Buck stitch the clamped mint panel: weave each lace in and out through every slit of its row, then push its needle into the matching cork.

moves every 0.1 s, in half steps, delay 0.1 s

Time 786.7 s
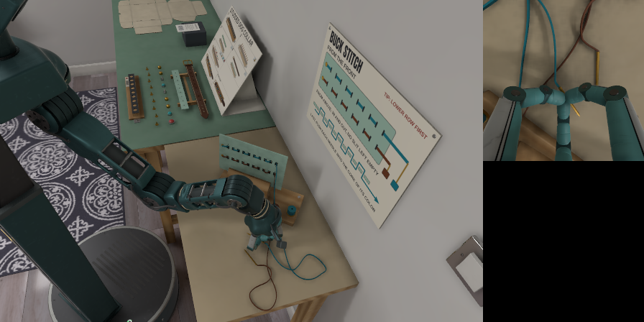C548 R523720370501600500400501503000t500494636i510506636m494503636e452692391

R487522509
R498516502
hold
hold
Rt500511491m515491486
Rt500507494i487492490m510494491
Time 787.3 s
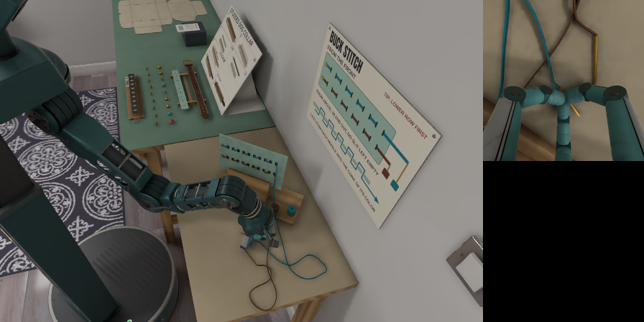C548 R520723372500600500400500503000t500494636i510506636m494503636e448697393

Rt500497498i497498496m500500497
Rt500491501i504502500m493504500
Rt500490501i505503501m492505501
Rt500491502i506503502m492505502
Rt500496501i503502501m496502501
Rt500498500
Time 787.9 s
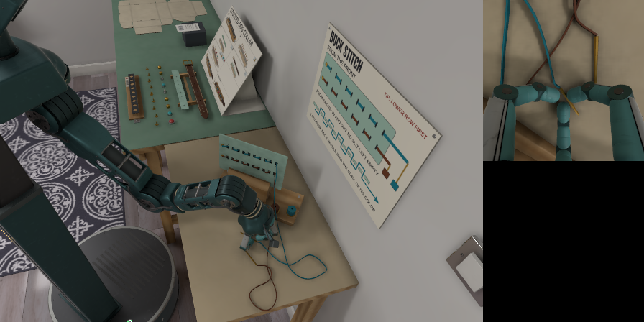C548 R520723372500600500400500503015t500484636i513508636m487508636e448697393

R500498500t500499500
R500488500500498500500
R500478500500494500500t500501500
R498480498500480500500i499500500
R496490498500466500500
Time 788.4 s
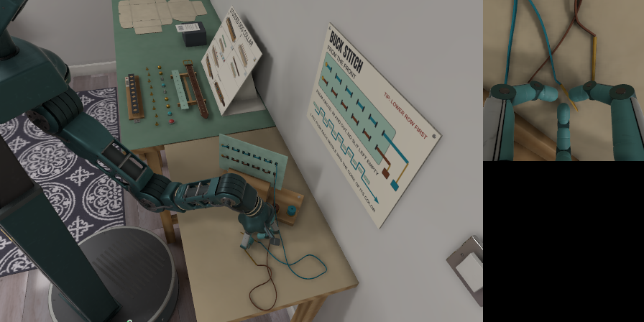C548 R520720372500600500400500499018t500483636i515509637m485508636e449696392

R494492497500454500500t500501500
R492490499500446500500
R492490499502440500500
R490490497502438500500
R490488497500438500500
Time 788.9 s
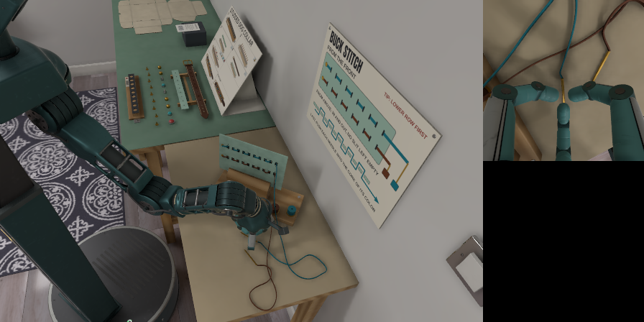C548 R519718371500600500411500454016t500484636i514508636m485508636e450693388

R492490497500442500500
R494492497502450500500
R494494499502458500500
R496494500500470500500
R496496500500480500500
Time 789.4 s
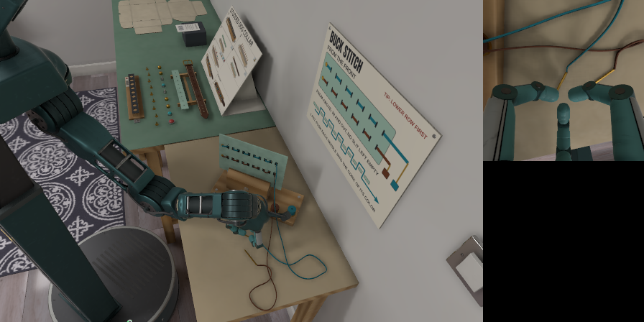C548 R517716371500600500442500418016t500484636i514508636m485508636e453687383

hold
hold
hold
R506512499
R510524499
